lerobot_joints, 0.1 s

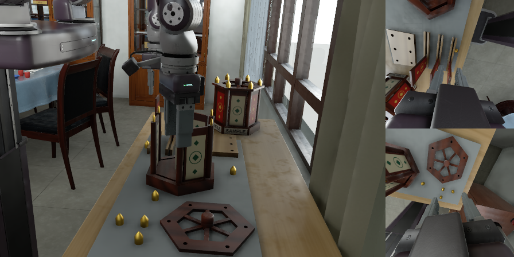R joints 14 38 18 103 1 21 -41, 432 -282 234, 1 0 -100, 44 -90 0, 58. L joints 2 17 48 112 4 3 -95, 314 194 205, -1 0 -100, -100 -1 1, 30. Torso joints 949. Base. Camera 497 -927 471, -5 94 -32, 100 7 4
{"right_j1.pos": 14.1, "right_j2.pos": 37.9, "right_j3.pos": 17.9, "right_j4.pos": 102.9, "right_j5.pos": 0.5, "right_j6.pos": 20.7, "right_j7.pos": -40.5, "right_grip.pos": 61, "left_j1.pos": 1.6, "left_j2.pos": 17.5, "left_j3.pos": 48.0, "left_j4.pos": 111.9, "left_j5.pos": 4.2, "left_j6.pos": 3.0, "left_j7.pos": -95.3, "left_grip.pos": 32, "t1.pos": 949.1, "forward.pos": 0.0, "left.pos": 0.0, "turn_left.pos": 0.0}

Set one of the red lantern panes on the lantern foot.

{"right_j1.pos": 14.1, "right_j2.pos": 38.8, "right_j3.pos": 16.1, "right_j4.pos": 104.0, "right_j5.pos": 0.4, "right_j6.pos": 20.6, "right_j7.pos": -40.4, "right_grip.pos": 61, "left_j1.pos": 12.2, "left_j2.pos": 17.7, "left_j3.pos": 49.8, "left_j4.pos": 110.7, "left_j5.pos": -1.8, "left_j6.pos": 2.2, "left_j7.pos": -99.9, "left_grip.pos": 32, "t1.pos": 948.3, "forward.pos": 0.0, "left.pos": 0.1, "turn_left.pos": 0.0}
